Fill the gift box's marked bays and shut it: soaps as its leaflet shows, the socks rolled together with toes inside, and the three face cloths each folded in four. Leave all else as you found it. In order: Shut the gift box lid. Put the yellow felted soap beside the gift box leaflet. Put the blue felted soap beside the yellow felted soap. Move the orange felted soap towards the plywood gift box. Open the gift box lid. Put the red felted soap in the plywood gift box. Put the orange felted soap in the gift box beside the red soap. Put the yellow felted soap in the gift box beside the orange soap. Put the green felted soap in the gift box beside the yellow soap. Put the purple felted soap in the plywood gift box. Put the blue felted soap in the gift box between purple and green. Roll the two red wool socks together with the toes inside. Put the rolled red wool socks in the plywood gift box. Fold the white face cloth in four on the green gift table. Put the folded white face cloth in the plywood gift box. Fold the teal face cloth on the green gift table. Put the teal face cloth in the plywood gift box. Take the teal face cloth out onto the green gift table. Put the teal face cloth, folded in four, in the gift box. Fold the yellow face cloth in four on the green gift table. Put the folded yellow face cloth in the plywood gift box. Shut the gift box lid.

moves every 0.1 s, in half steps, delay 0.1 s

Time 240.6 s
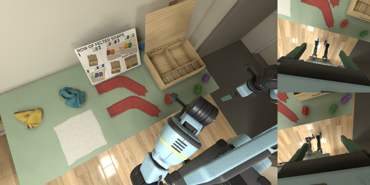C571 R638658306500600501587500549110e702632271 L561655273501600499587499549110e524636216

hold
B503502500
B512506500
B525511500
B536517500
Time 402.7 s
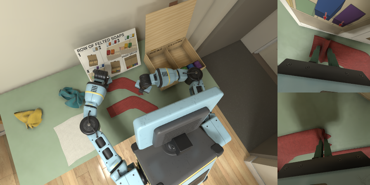C571 R534757338500600500590500457005e611698347 L465760344500600501587500549026e458697267

hold
L500504500498500501497
hold
L500502500500500500497
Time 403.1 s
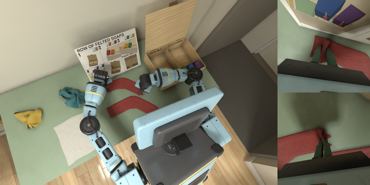C571 R534757338500600500590501457005e611698347 L465760344500600501587500549020e459697267

hold
L498504501500500500497
hold
L500504500500500500497
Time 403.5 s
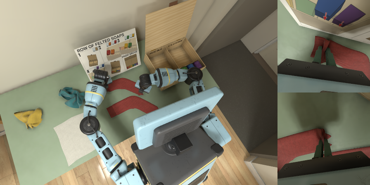C571 R534757338500600500590500457005e611698347 L465760344500600501587500549015e458697267

hold
L500504500500500500497
hold
L498504501498500501497
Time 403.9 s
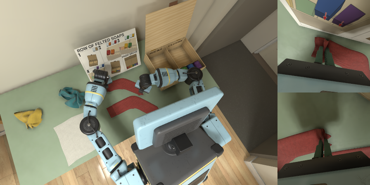C571 R534757338500600500590500457005e611698347 L466760344500600501587500549008e458697267

hold
hold
hold
hold
R501490497499500498506e500486500 L501488497
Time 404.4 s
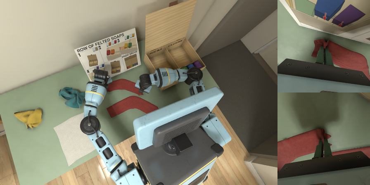C571 R534757338500600500590501457005e611698347 L465760344500600500587500549004e459697267

R504474494 L503474492
R505460491 L506458489502500499497
R508452488 L509448485
R509448485 L510446483
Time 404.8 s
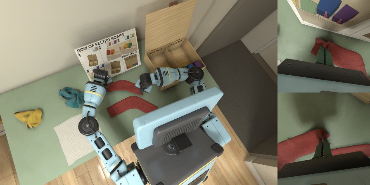C571 R535752337500600500590500457005e611695347 L466755342500600500587500549003e457694266

R510450483 L513448479500500500506
R511452480 L514452472
R513456475 L517458469e482468477
R519466468 L523470462
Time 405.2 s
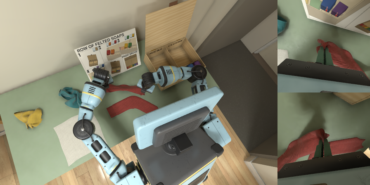C571 R536742334500600500590500457005e613690347 L469744339500600501587500549004e453688262

R525478461 L527480456
R525486457e518484501 L528488453
R524490455 L527492452
R526494454 L529496451
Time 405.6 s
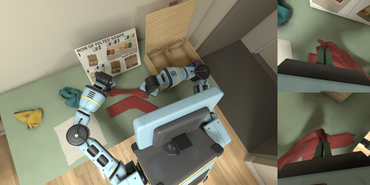C571 R542735325500600500590500457005e615686347 L474738328500600501587500549004e448684255

R528498453 L530500453
R526504454 L530506453
R525512457 L528512453
R522522460 L527520456
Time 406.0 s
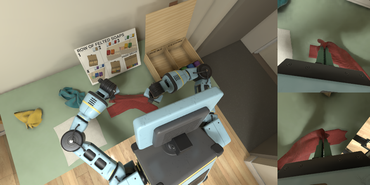C571 R547735315500600501590500457005e617685347 L481738317500600501587500549004e443684249

R521530463 L524528459
R517538469 L520538465
R515544474 L516546471
R512548477 L516550476e496516495
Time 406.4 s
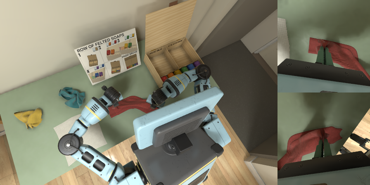C571 R551740307500600500590500457005e617688347 L485742309500600501587500549004e440687245

R511546480 L512548477
R509536485 L510538483
R505524491e501508502 L506526489
R503512497 L502514495
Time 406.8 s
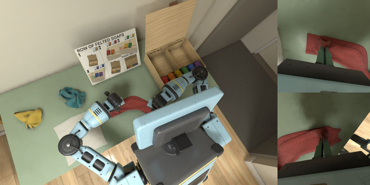C571 R554751302500600500590500457005e616694347 L489753303500600500587500549004e439691244

hold
R500500500
hold
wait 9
R502512499 L499512498
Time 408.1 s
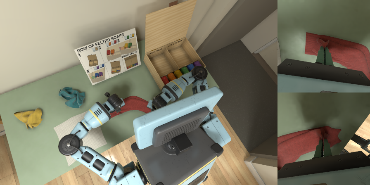C571 R554752302500600500590500457005e616694348 L489755302500600500587500549004e439692244

R502522499 L497520499
R502516499 L497516499498500501500
R500504500498502501500
hold
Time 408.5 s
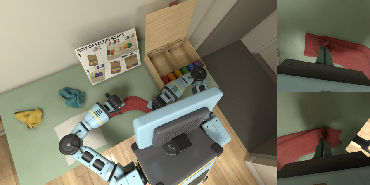C571 R555755302500600500590500457005e616696348 L489758302500600500587500549004e439693244

R500500500500500500500
R502500499500500500540 L497500499500500500540
R513500495500500500540 L489500494500500500540
R522500491500500500533 L479500487500500500533
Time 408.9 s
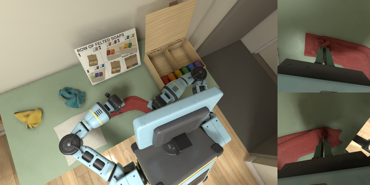C571 R555755301500600500590500456013e617696348 L489758302500600500587501549014e439693244

R523500488 L479500487
R518500490 L483500490
R509500496
L497500499
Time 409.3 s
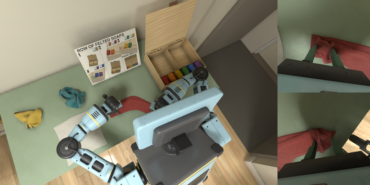C571 R559755299500600500590500456046e619696348 L484758300500600500587500549047e437693240

hold
R500500500
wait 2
R500482500 L500482500
R500462500 L500462500
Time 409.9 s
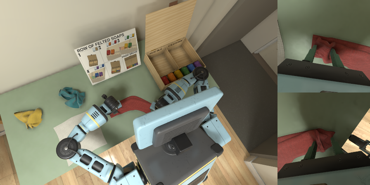C571 R560755299500600499590500456046e620696348 L484758299500600499587501549047e436693240

R500454500 L500454500e501470497
R500458500 L500458500
R500476500 L500476500
hold
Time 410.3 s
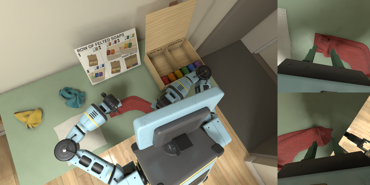C571 R560746299500600500590500456046e620691347 L484748300500600500587500549047e437688239

L500500500
hold
R499496503501500502534 L500500500500500500524
R497478512499502509500 L500500500502500499500
R491456525499504518500 L500502500
